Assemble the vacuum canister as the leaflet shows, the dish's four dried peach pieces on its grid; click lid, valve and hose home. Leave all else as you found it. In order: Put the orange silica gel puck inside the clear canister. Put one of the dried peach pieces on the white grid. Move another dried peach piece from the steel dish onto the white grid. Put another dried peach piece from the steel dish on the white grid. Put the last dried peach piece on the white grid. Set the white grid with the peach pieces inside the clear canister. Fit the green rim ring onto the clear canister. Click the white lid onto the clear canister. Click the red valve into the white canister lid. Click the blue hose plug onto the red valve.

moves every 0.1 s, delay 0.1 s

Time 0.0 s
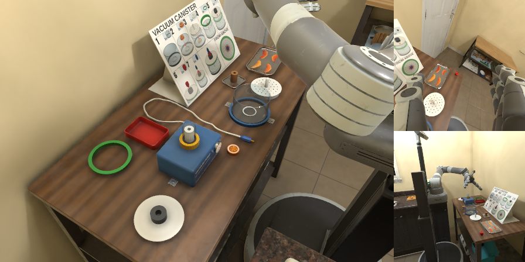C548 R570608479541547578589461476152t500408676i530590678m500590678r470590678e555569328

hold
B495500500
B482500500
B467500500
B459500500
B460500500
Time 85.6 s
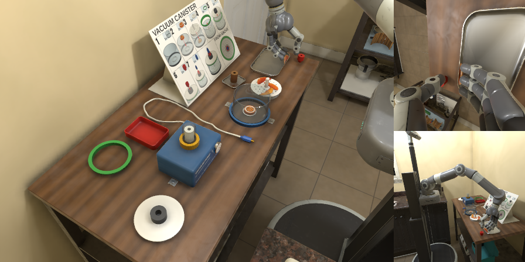C548 R597683533536591481419541542032t500456676i530510678m500511678r470510678e593570464

hold
hold
hold
hold
R501500499
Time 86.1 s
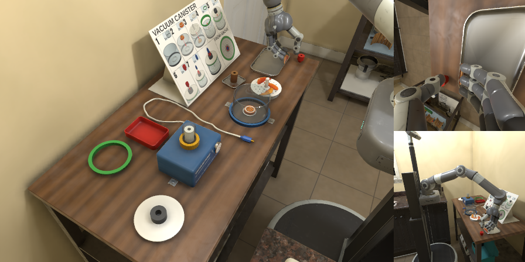C548 R597683533537591480420542542032t500456676i530510678m500511678r470510678e593571464

R503500499500501500500
R502500500500502500500
R501500500500502500500
R500502500501501501500
R500504500501501502500
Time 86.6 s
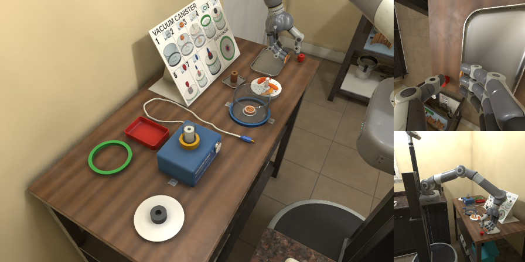C548 R598684533536591480420542544032t500456676i530510678m500511678r470510678e593571464

R500505500502501504500
R500505500503501505500
R499505500504501507500
R499506500504500507500
R500504500503500505500
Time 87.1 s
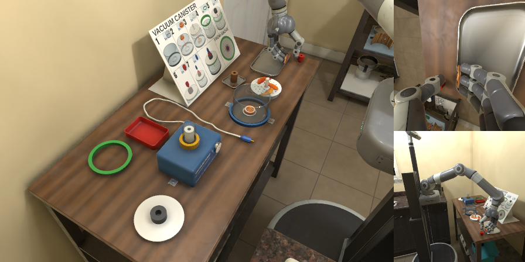C548 R597687533527595485417531547032t500456676i530510678m500511678r470510678e597566464

hold
hold
hold
hold
hold
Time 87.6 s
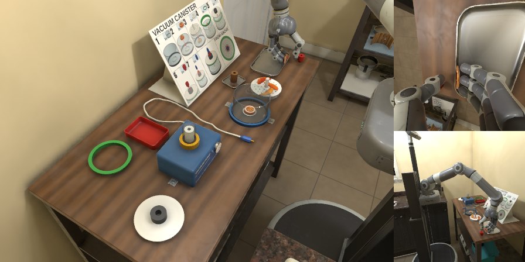C548 R597687533525596486417529548032t500456676i530510678m500511678r470510678e598565464

Rt500512500
Rt500514502
Rt500514502
Rt500515501
Rt500517499
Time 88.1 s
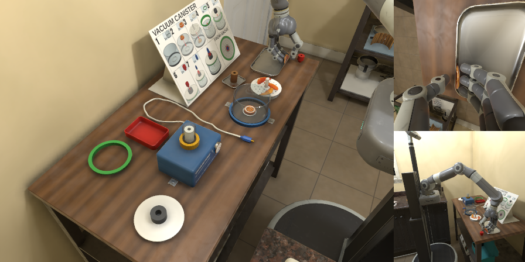C548 R597687533525596486417529547017t500471678i530510678m500511678r470510678e598565464

Rt500518497
hold
Rt500508498
Rt500508498
Rt500510498m500498499
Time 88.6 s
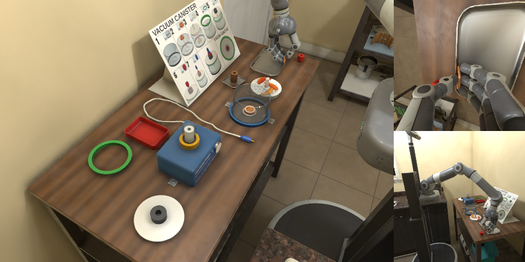C548 R597687533525596486417529547002t500487675i530510678m500512679r470510678e598565464

Rt500512497m500496499
Rt500511497m500493498
Rt500509496m500489496
R498499502502500504500t500507495m500486495
R495498504505500509500
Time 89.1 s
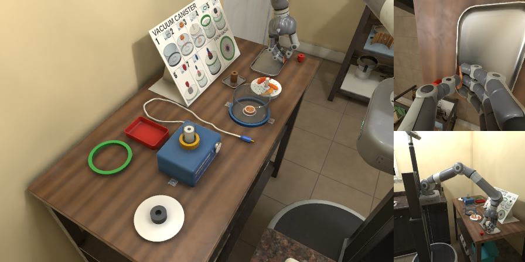C548 R597687533523596487416527548000t500491675i530510678m500514679r470511678e598563464

R494498504508500513500
R494498503509500515500
R495498502506500511500
R497499502503500506500
hold
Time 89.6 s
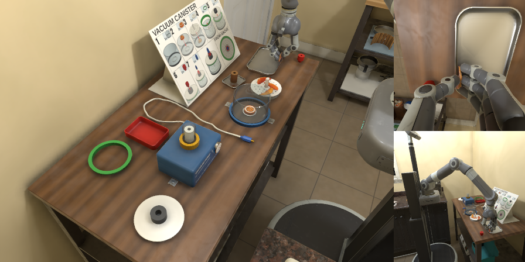C548 R593687535504600498413504549000t500490675i530510678m500513679r470511678e607554463

hold
hold
hold
Rt500486500m500496498
Rt500489499m500495498
Rt500490498m500494497
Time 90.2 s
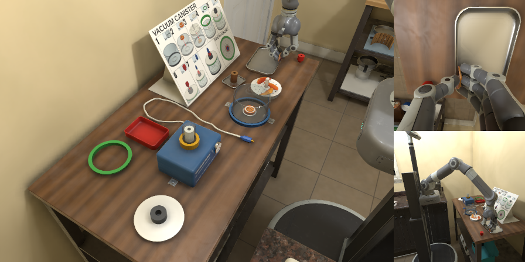C548 R593687535503600498413503549003t500484675i530510678m500511678r470511678e607554463

Rt500489499m500497499
Rt500495502m500501501
Rt500499503m500503502
Rt500502502m500503501
Rt500503501
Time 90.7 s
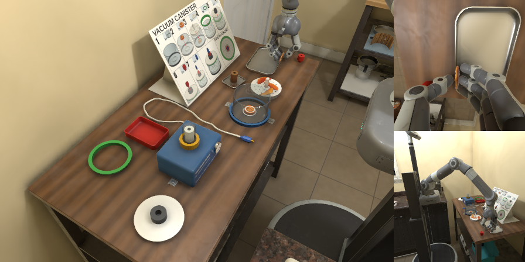C548 R593687535503600498413503549011t500475676i530510678m500509678r470511678e607554463

Rt500502500
hold
hold
R500503500
R500505500
R500504500
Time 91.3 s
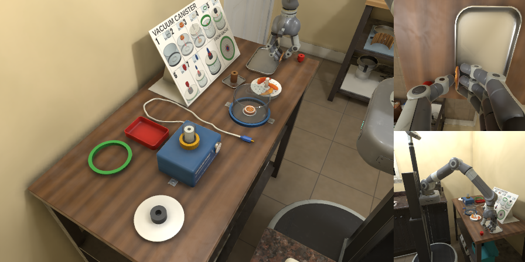C548 R593688535503600498413504549010t500477676i530510678m500510678r470511678e607555463

hold
hold
Rt500513499m500496497
Rt500515498
Rt500516497m500497498
Rt500518495m500494498
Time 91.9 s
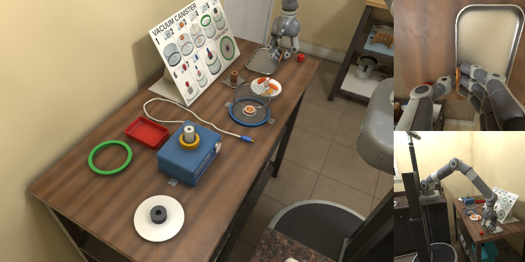C548 R593688535503600498413503549003t500484676i530510678m500511677r470511678e607555463

Rt500520493m500489496
Rt500522490m500486494r500497499
Rt500523488r500495498
Rt500522487m500485494r500492497
Rt500521486m500485494r500490496
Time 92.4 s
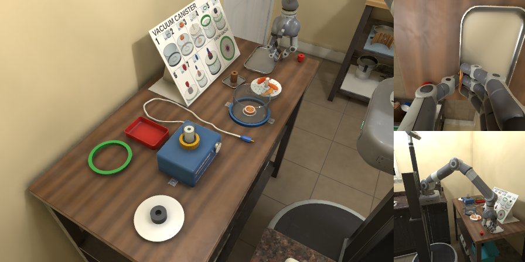C548 R593688535503600498413503549000t500491675i530510678m500515678r470513679e607555463

hold
hold
Rt500499500r500498499
R500499500t500497501i500498500r500497499
R500488500r500496499
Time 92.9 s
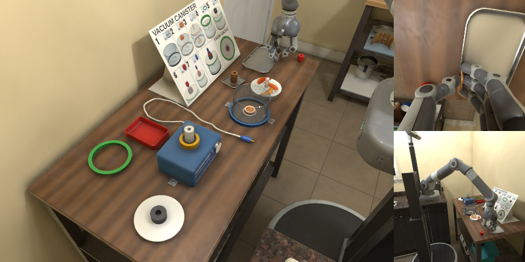C548 R593688535503600498413503549001t500489675i530511678m500513678r470511678e607555463

R499477497
R491470486499498498500t500506498r500500501
R483470472497496495500t500511496i500501500m500487494r500501500
R474472460496495493500
R470475452496493491500
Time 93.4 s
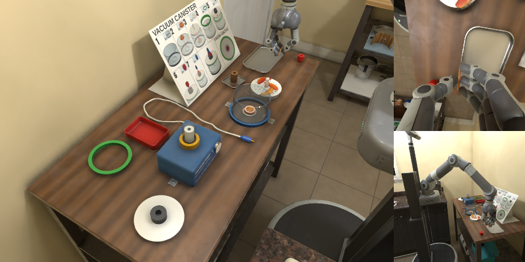C548 R589675527507600496412508546001t500487675i530510678m500511677r470510678e603543453

R468480448495492490500t500506498r500501500
R467484447495492490500t500509496
R468491448496493490500t500512494
R470496450496493490500t500516492
R473500456496494492500t500518491
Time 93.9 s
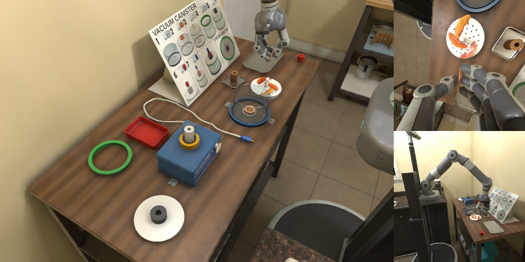C548 R572666499525597492409526532000t500488675i530511678m500512677r470511678e589536437

R477502463497495493500t500519491m500485493
R482503470498496494500
R485503477498497495500
R492502487
hold
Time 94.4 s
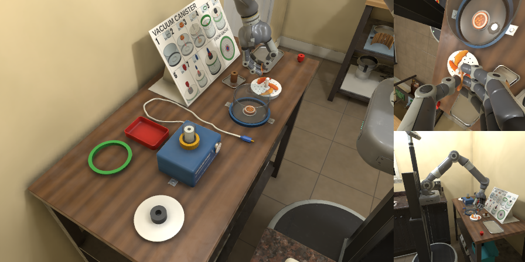C548 R561667482536593491410537524000t500492674i530512678m500515678r470512678e581537430

hold
hold
R499510494500498500500
R499519489500497500500
R499523491
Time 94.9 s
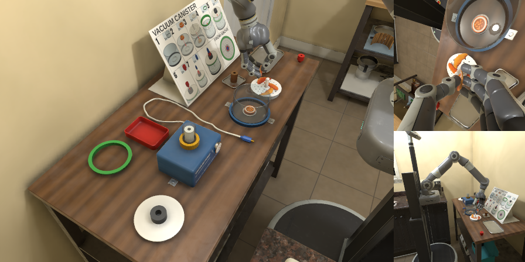C548 R561670480537593491410538522000t500492674i530512678m500515678r470512678e580538430

R500522496500499501500
R500519499
R500516500
R500512500
R500509500
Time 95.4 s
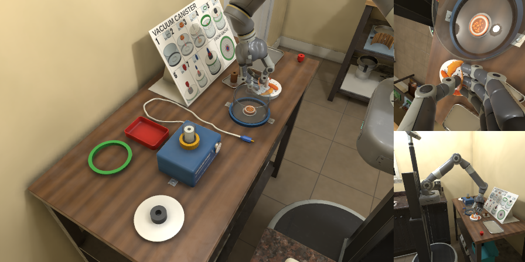C548 R561681478536593491410537521000t500492674i530512678m500515678r470512678e577543433

R500504500
R500501500
hold
hold
Rt500486501i500498500m500492500r500497500
Rt500487500i500497499m500493501r500496500
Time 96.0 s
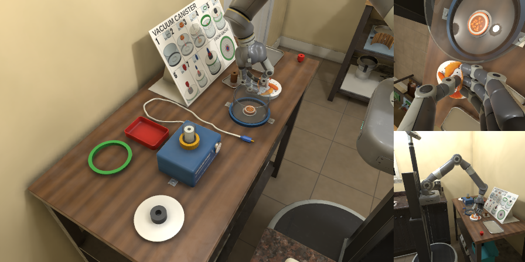C548 R561683478536593491409537521000t500492674i530512678m500515678r470512678e576544433

Rt500489498
Rt500489498i500499500m500493499r500499500
Rt500484501i500501501m500498499r500501500
Rt500479502i500501500m500502499r500502500
Rt500481503i500501500m500504500
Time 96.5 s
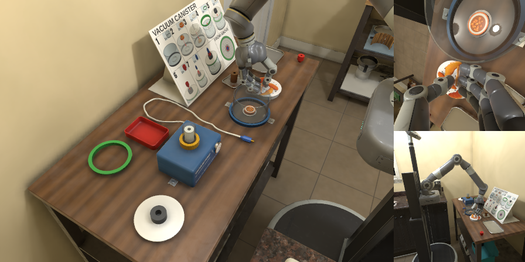C548 R561683478536593491409537521012t500471674i530510678m500506678r470509678e576544433

hold
Rm500502500
hold
hold
hold
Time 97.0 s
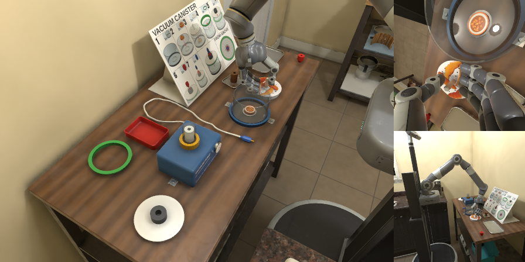C548 R561683478536593491409537521031t500456676i530510678m500510678r470510678e576544433

hold
hold
hold
hold
hold
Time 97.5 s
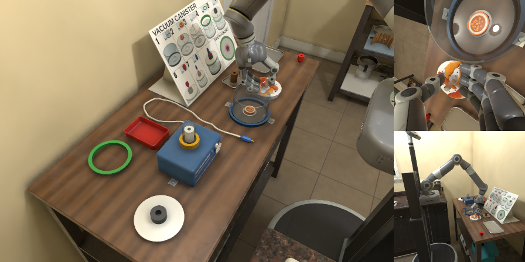C548 R561683478536593491409537521031t500456676i530510678m500510678r470510678e576544433

hold
hold
hold
hold
hold
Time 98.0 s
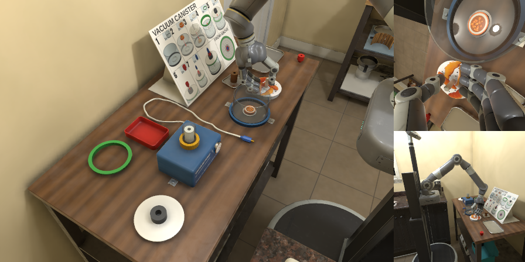C548 R561683478536593491409537521031t500456676i530510678m500510678r470510678e576544433

hold
hold
hold
hold
hold
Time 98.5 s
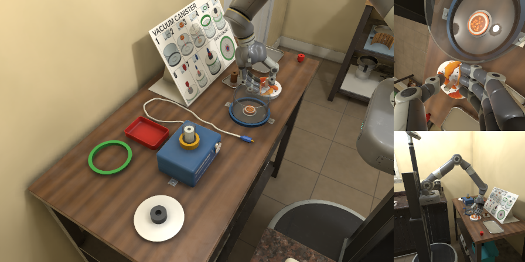C548 R561683478536593491409537521031t500456676i530510678m500510678r470510678e576544433

hold
hold
hold
hold
hold
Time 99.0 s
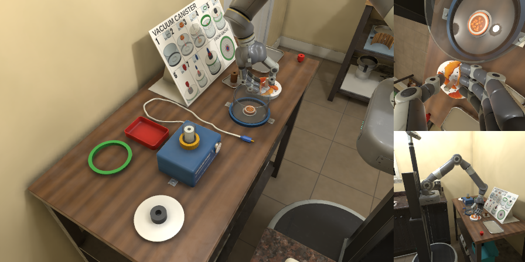C548 R561683478536593491409537521031t500456676i530510678m500510678r470510678e576544433

hold
hold
hold
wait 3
R496499501t500515500i500517500m500517500r500517500
R492498502501500501500
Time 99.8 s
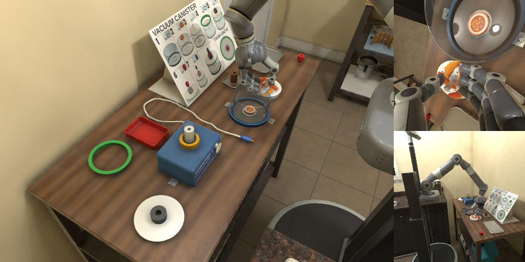C548 R561682478536593491409537521032t500456676i530511678m500511678r470511678e576544433

R490498502501500503500
R490497502501500506500
R491492502502500507500
R491485502502500507500
R495473502500501505500
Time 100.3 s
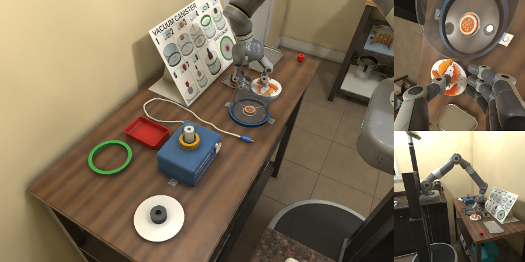C548 R555680479528596494407529522034t500470676i530527678m500527678r470527678e579540432

R501464503498504504500
R512473506494512507500
R522487509491519511500
R528495512490523513500
R528497511491523514500
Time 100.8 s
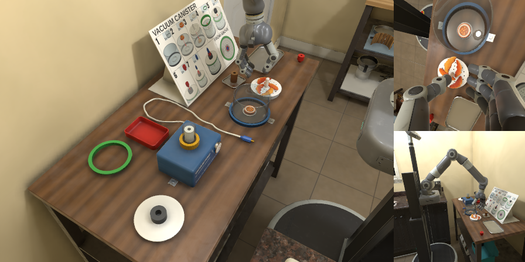C548 R560667483511598482410517539034t500470676i530527678m500527678r470527678e595531437

R525496509493522514500
R523497508494521513500
R520498507495518512500
R517498506497515510500
R514498504498513508500
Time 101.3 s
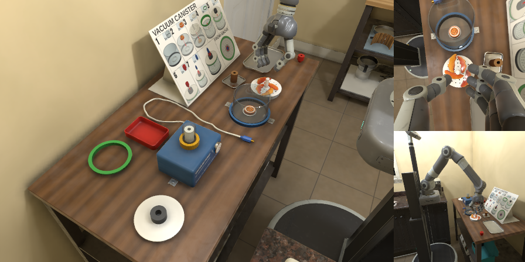C548 R572665487479594473428504569034t500470676i530527678m500527678r470527678e613528443

R511499503498510506500
R506499502499505504500
hold
hold
hold
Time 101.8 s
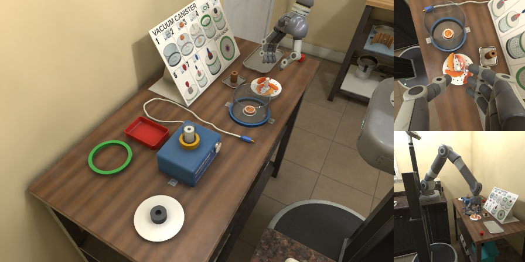C548 R575665488468591474437500577034t500470676i530527678m500527678r470527678e618527444

R497504497504501498500
R494508494508501495500
R490511491510501493500
R489512490512501492500
R490512491513501492500
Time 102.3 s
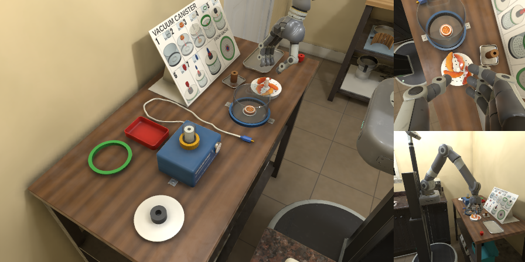C548 R572669485475596486438496578034t500470676i530527678m500527678r470527678e612524438

R491511491511501493500
R493513494508501495500
R496516497506501496500
R499516498
R499514498
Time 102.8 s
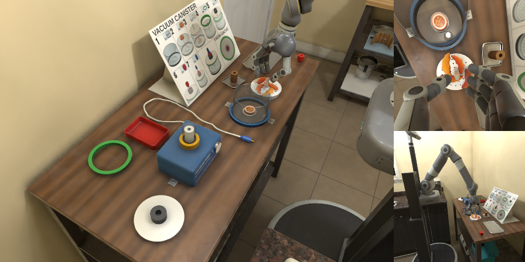C548 R569677483485599501438490578034t500470676i530527678m500527678r470527678e603525434

R500508500
hold
R500500500
hold
Rt500505500i500496500m500496500r500495500
Rt500506500i500495500m500495500
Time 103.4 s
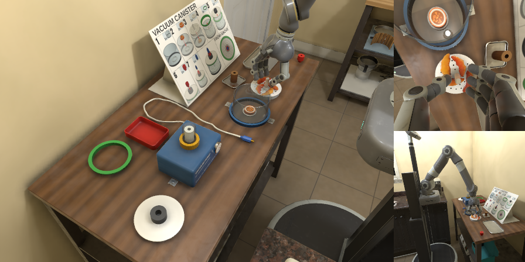C548 R569679482485599502438489578033t500470676i530527678m500527678r470527678e602527435

Ri500495500m500495500r500495500
Rt500506500i500495500m500495500r500494500
Rt500506500i500495500m500495500r500495500
Rt500505500i500495500m500495500r500494500
Rt500506500i500495500m500495500r500494500
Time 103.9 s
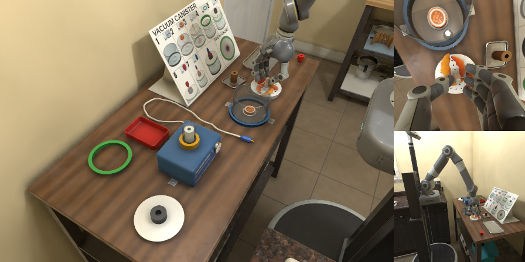C548 R569680482485599501438490578017t500479676i530519678m500519678r470519678e602527435

Rt500506500i500495500m500495500r500494500
Rt500506500i500495500m500495500r500494500
Rt500500499i500495500m500499500r500494500
Ri500495500m500500499r500494500
Ri500495500
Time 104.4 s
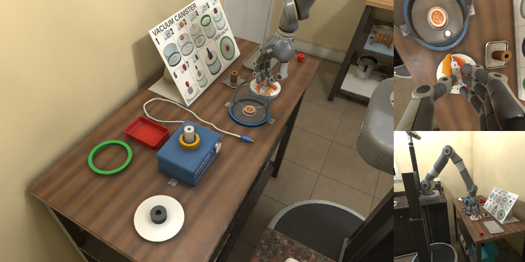C548 R569679482485599502438489578011t500482676i530512678m500517679r470510679e602527435

Rt500504499i500499499m500497499r500499499
Rt500509497i500498498m500494498r500497498
Rt500514495i500496497m500491497r500495497
Rt500514494i500495498m500490497r500494497
hold
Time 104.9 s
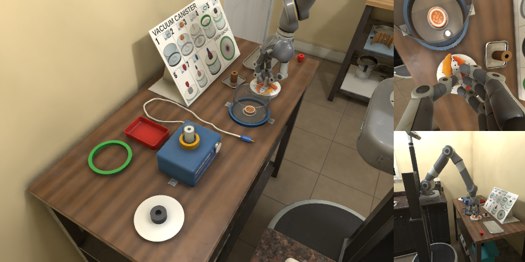C548 R569680482485599502438490578008t500486675i530507676m500517678r470504676e602527436

Rt500511495m500488496
hold
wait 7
R500494500
R499488499
R497487497
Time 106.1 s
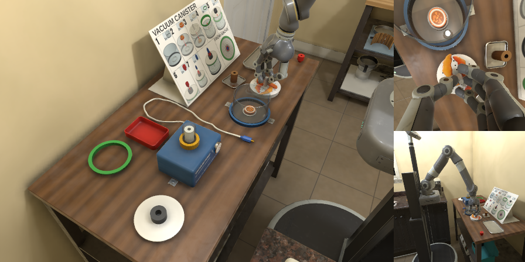C548 R569678482485599502438489578008t500487675i530504675m500518679r470501675e603525434

R495489496
R494492496
R494494495t500510496m500486495
hold
R499499499
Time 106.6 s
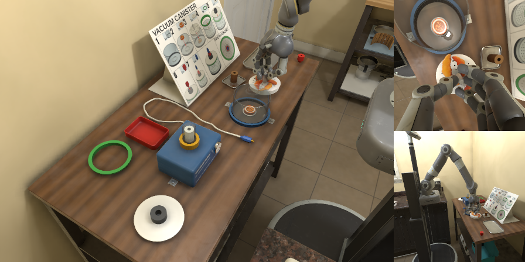C548 R566673480485599502438489578008t500487675i530504675m500518679r470501675e602523430

hold
hold
R499499497
R497499495
R497500495
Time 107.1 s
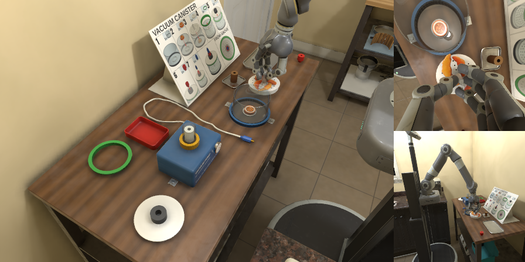C548 R566673479485599502438489578008t500487675i530504675m500518679r470501675e602523429

R498500495
R499500496
R499500497
hold
hold
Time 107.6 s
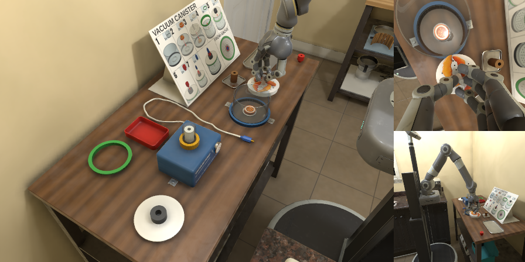C548 R565673477485599502438490578008t500487675i530504675m500518679r470501675e601522429

hold
R501494503
R502487505
R503479504
R502473502
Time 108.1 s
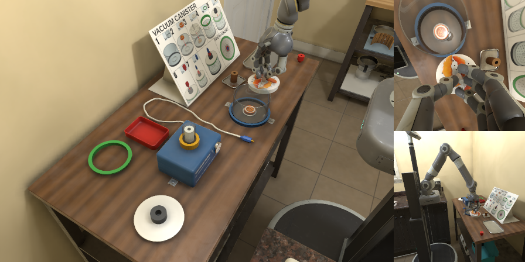C548 R565668479485599502438489578008t500487675i530504675m500518679r470501675e603520426

R501469500
R499469498
R494477491
R490486483
R488492478t500509497m500485494
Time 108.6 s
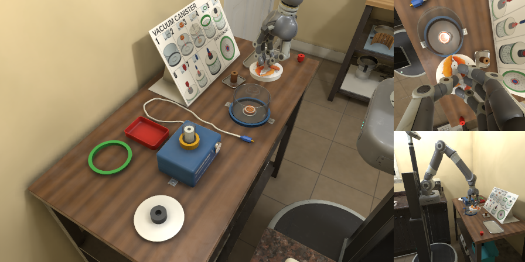C548 R563654475485599502438489578008t500487675i530504675m500518679r470501675e608514416

R488495478
R490496482
R492497486
R496498493
hold
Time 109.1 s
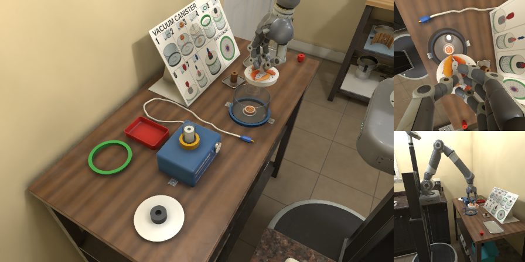C548 R559652466485599502438489578008t500486675i530504675m500518679r470501675e608512410

R500500500
hold
hold
hold
R495501490
R490501479
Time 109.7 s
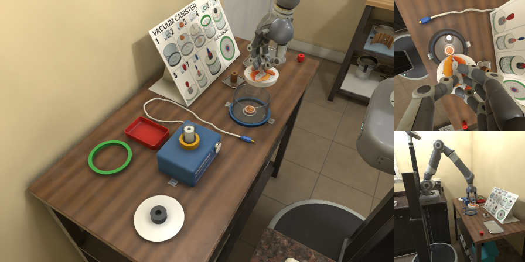C548 R558653465485599501438490578008t500486675i530504675m500518679r470501675e608511410

R487501473
R486501473
R487502475
R489503479
R494507486
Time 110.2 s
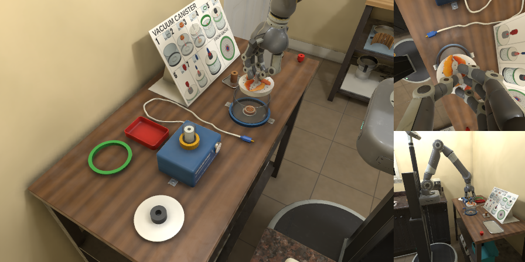C548 R551653452485599502438489578008t500486675i530504675m500518679r470501675e607510404

R498511494
R500511499
R500510501
R500509500
R500508500
